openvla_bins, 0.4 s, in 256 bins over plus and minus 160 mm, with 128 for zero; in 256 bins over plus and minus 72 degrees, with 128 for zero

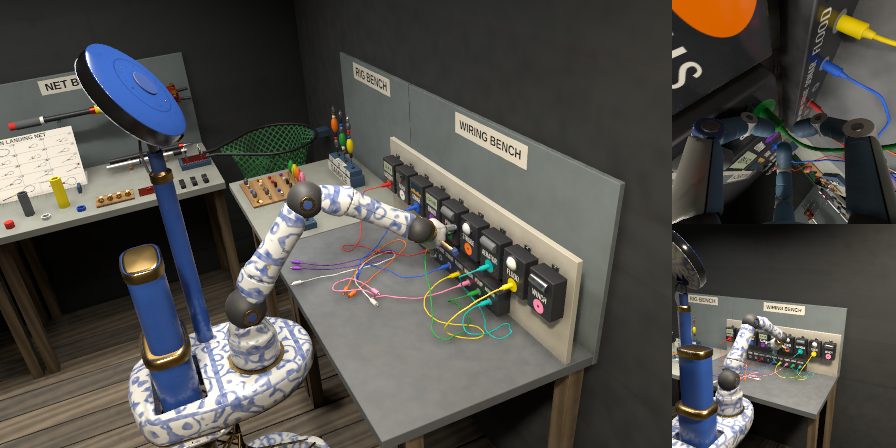R 323 38 1810, 39 9 92, -86 40 33, 23, tips 0 -19 133, 16 10 132, -17 10 132. Base. Camera 1930, -10 -87 -49

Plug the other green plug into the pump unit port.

127 128 124 128 128 128 37 128 129 128 127 127 129 128 128 128 128 128 128
